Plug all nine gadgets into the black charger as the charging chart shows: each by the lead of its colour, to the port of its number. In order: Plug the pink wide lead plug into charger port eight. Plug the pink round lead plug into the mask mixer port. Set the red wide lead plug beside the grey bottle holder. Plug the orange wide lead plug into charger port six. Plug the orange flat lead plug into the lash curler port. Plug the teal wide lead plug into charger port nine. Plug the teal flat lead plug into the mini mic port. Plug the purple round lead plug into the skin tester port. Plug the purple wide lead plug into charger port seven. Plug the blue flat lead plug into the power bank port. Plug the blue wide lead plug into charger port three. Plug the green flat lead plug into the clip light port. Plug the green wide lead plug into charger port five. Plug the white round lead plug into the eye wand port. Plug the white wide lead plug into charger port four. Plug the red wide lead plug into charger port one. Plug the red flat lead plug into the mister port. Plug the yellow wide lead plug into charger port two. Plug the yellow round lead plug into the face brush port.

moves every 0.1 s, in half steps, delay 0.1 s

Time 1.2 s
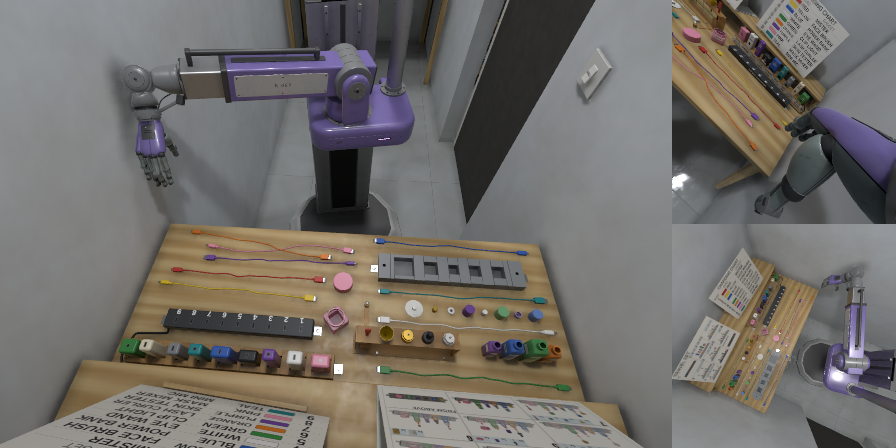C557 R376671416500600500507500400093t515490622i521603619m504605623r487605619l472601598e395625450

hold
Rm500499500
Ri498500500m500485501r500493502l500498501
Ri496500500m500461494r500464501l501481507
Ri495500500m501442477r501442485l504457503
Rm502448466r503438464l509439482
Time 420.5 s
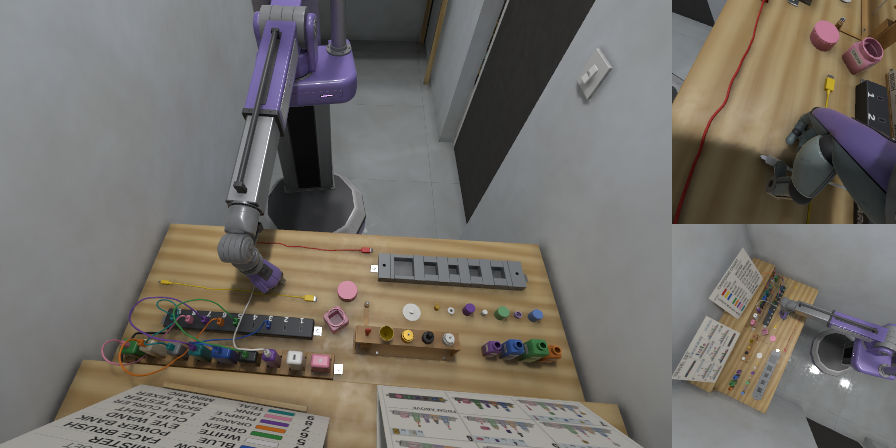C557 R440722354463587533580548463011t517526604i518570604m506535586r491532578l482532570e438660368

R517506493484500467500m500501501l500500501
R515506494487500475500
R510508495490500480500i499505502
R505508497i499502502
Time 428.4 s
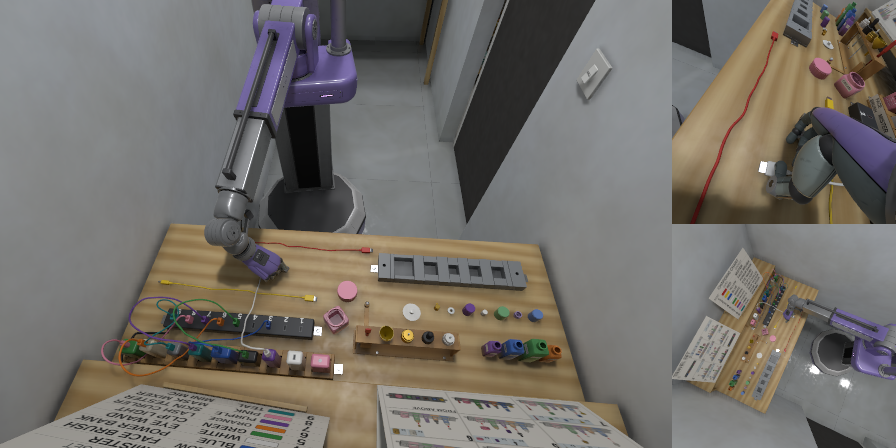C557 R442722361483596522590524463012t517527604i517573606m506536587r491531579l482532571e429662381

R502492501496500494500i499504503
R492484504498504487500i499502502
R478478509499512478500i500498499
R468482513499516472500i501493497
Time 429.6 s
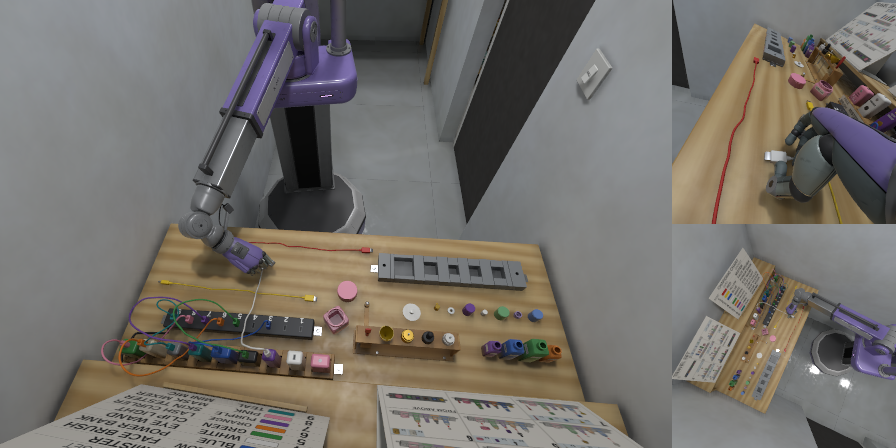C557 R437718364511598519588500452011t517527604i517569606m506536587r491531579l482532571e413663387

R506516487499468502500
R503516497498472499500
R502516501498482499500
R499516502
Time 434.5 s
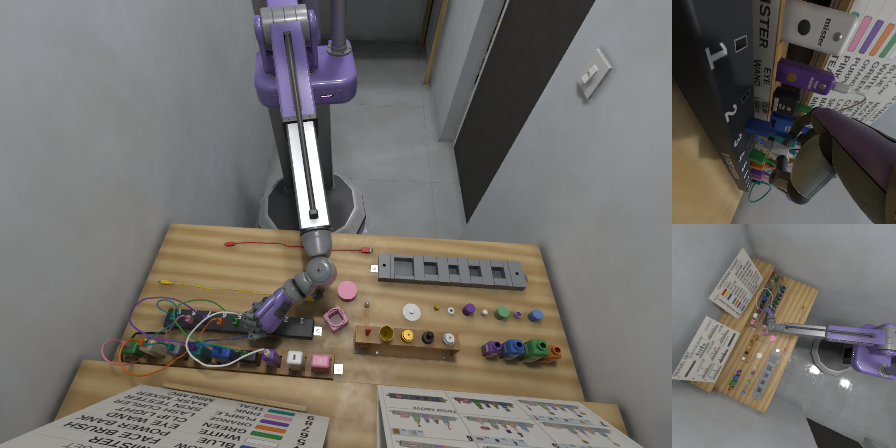C557 R435704315410542515480492402000t518534604i521560604m507533570r492529564l483531557e480674360

R491514503t500503497i498496498
hold
R499498502
hold
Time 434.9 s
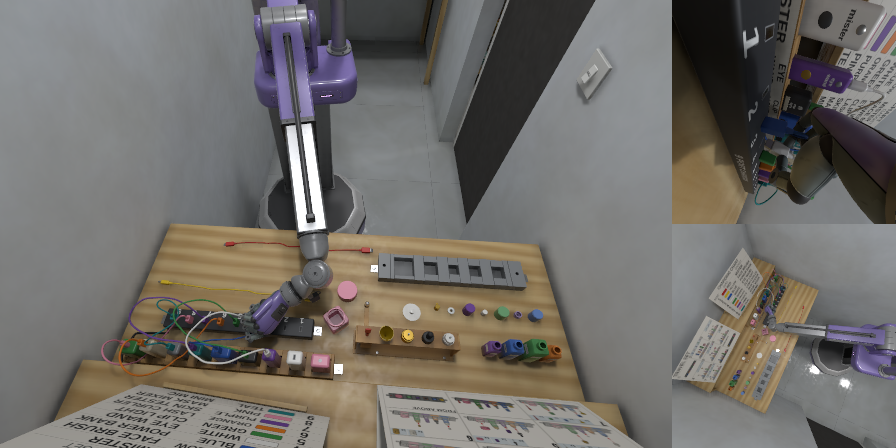C557 R433708316410542515480492402000t519534604i518562605m507533570r492529564l483531557e478677360

hold
hold
R497496501
R495496503
R497496503
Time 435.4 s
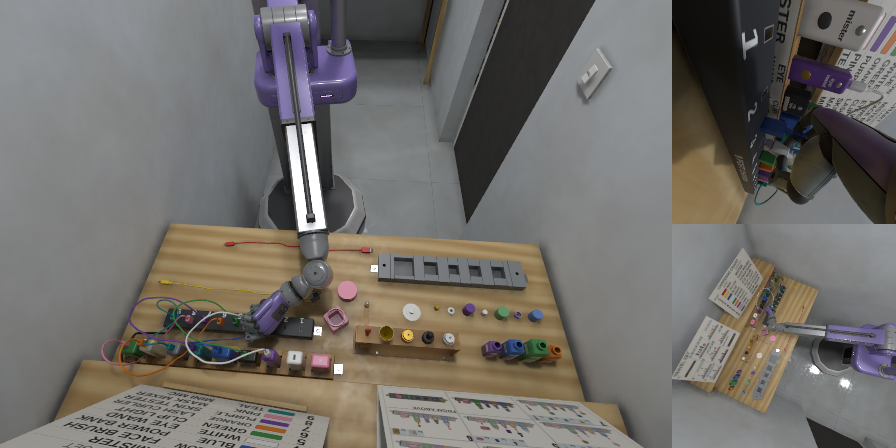C557 R433708315410542515480492402000t519534604i518562605m507533570r492529564l483531557e478677360

hold
hold
hold
R497502501504498501500
R497508501508496503500
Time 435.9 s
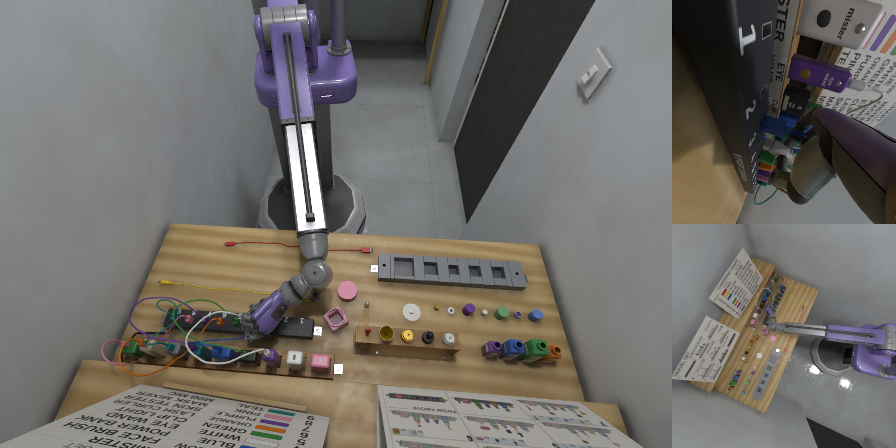C557 R432708316410542515480492402000t519534604i518562605m507533570r492529564l483531557e478677360

R497508501506498502500
R497506501
R499504502
R499506502
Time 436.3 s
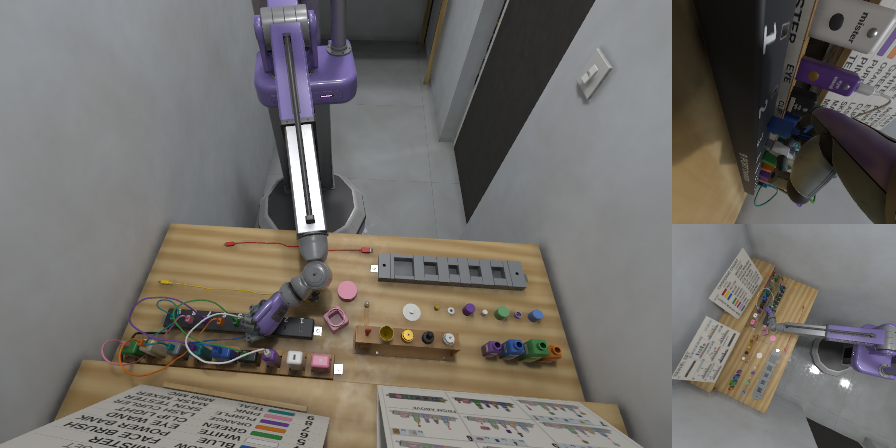C557 R432709315410540515482495402000t519534604i518562605m507533570r492529564l483531557e478679360

hold
Rt500504498i501493497m500500501
Rt500505497i501492496
Rt501506496i502491495
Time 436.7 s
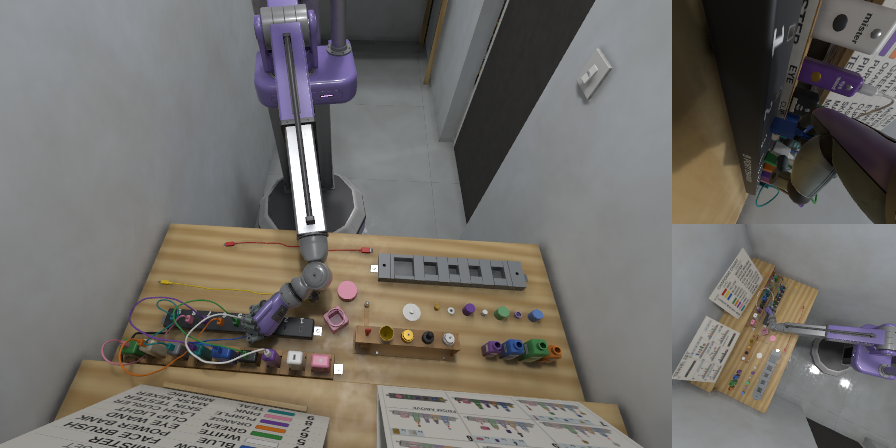C557 R432710316410540515482495402000t518534603i518562605m507533570r492529564l483531557e478679360

R499500502t501509495i502488494
R504500501499498497500t502516490i504482488m500500501l501500502
R508500501497498495500t502521486i505478484
R510500501496498492500t503521486l500500501
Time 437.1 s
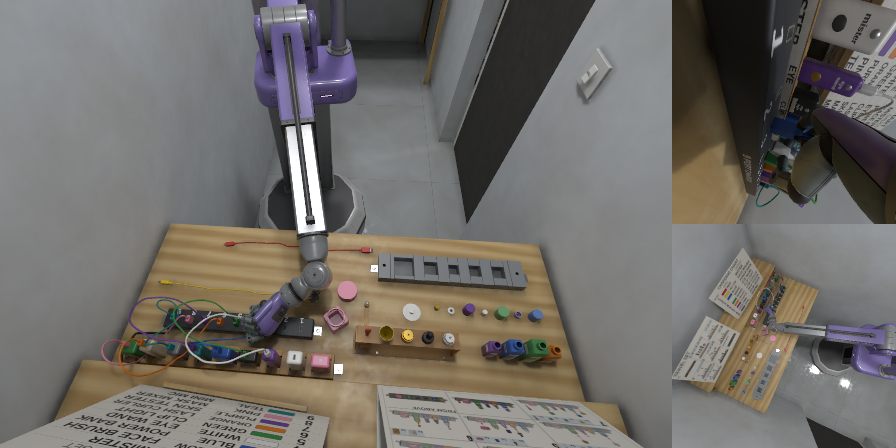C557 R432710316410541514482495402000t518534604i518561604m507532571r492529564l483531557e478679360

R511500499496498492500t503523485i505478484m500500499
R508502501t504523484
R504504501501500498500l501500500
R501502503501502498500
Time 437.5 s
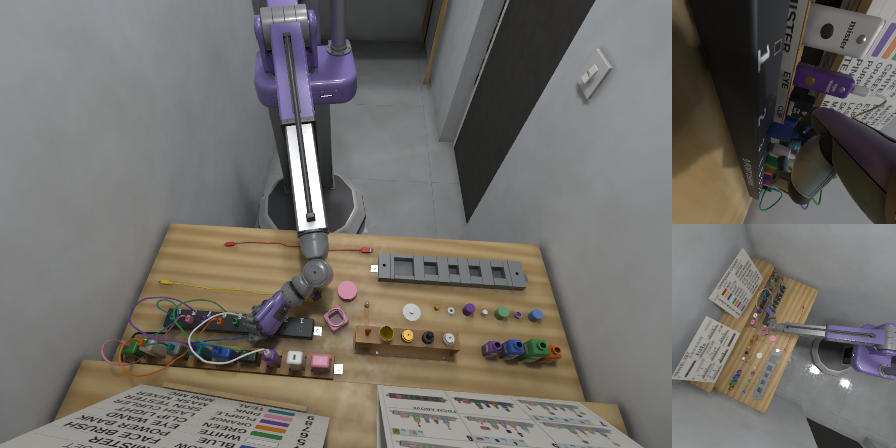C557 R434710315412545512483494402000t517534605i519560604m507532570r492529564l483531557e478678361

R499502502
hold
hold
R502506501
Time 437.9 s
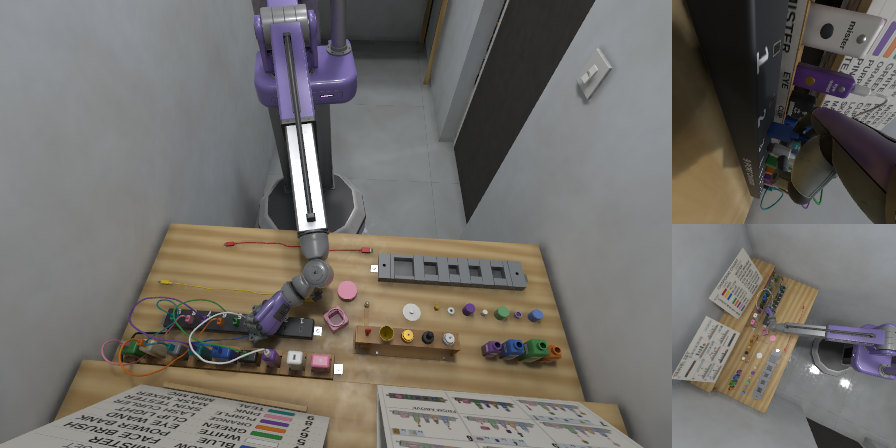C557 R434710315412546513482494402000t517534605i519560604m507532570r492529564l483531557e479678360

R502508501503502499500
R502510501504502499500
R500512500504502499500
R500510500
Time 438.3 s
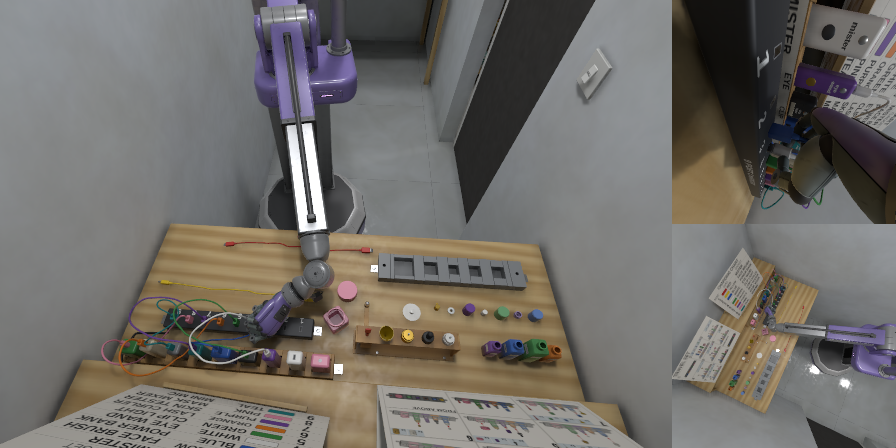C557 R435711315412545515481495402000t516535604i519560604m507532570r493529564l483531557e479678359

hold
hold
R499510502
hold
R497512501
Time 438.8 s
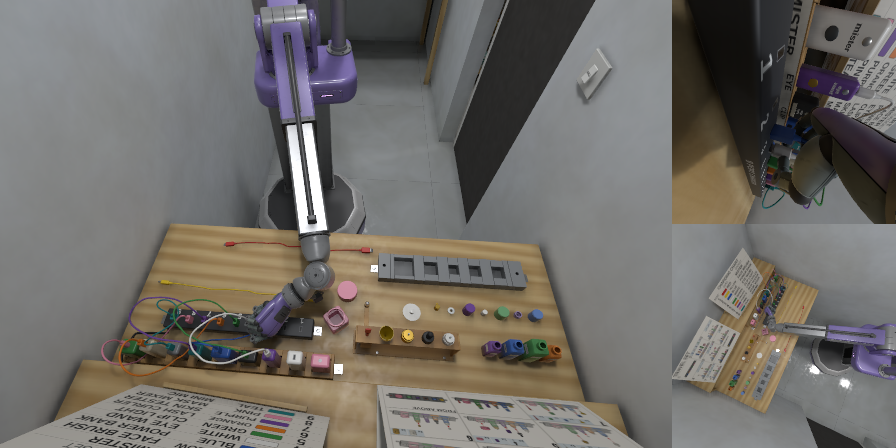C557 R435711315412545516480496402000t516535604i519560604m507532570r493529564l483531557e479678359

R497514501t506523483i505479485
R497516501
R497516501
hold
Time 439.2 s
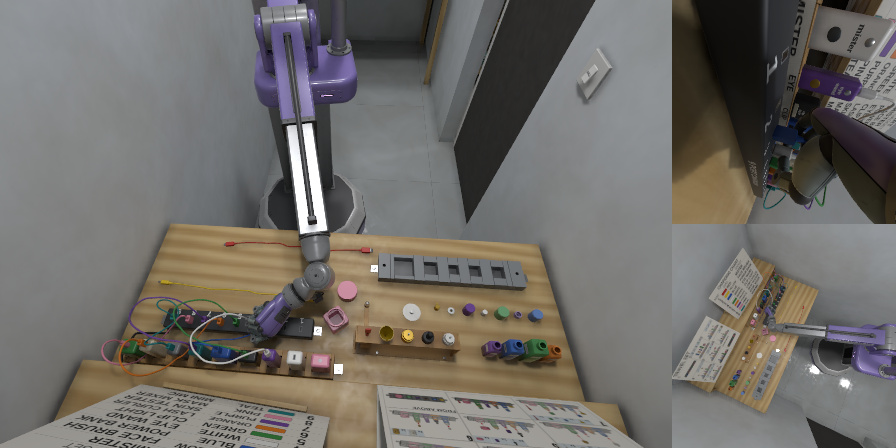C557 R435713315412546516480496402000t516535604i519560604m507532570r493529564l483531557e479679359

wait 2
R497504501
R497498501
R499496502
R499496502t504518487i504484490
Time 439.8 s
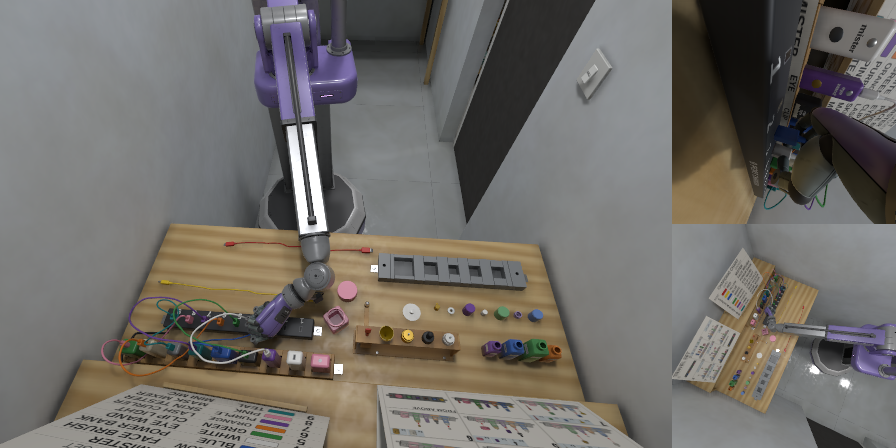C557 R435712315412546516481496402000t517535605i519560604m507532570r493529564l483531557e479679359

R499496502t501507496i501494497
Rt499500500i500501500r500500499l500500499
Rt499499500r500500499l500500499
Rr500500501l500500501
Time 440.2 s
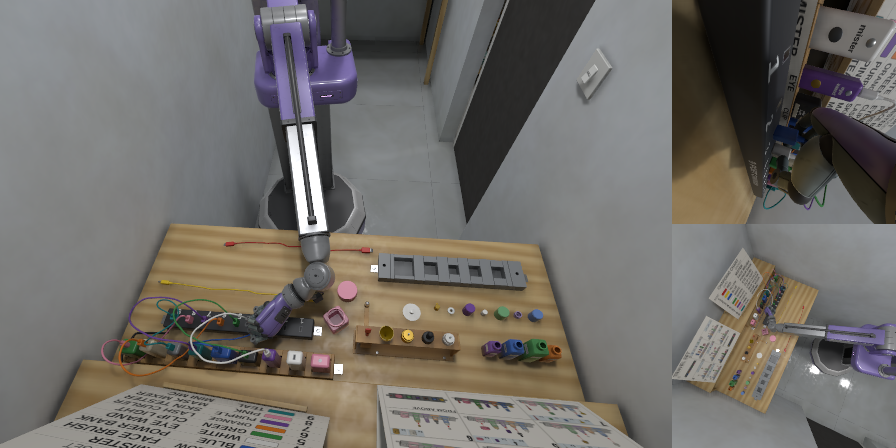C557 R435712315412545516481497402000t517535605i518561605m507532570r493529564l483531557e479678359

Rt500498500i500500499r500500501l500500501
Rt500497500i500502500
Rt500493499i499506500m500501505r500500503l500500502
Rt500492500i498508500m500502509r499501507l501499506
Rt501495500i499505500m500502509r499501505l500500506
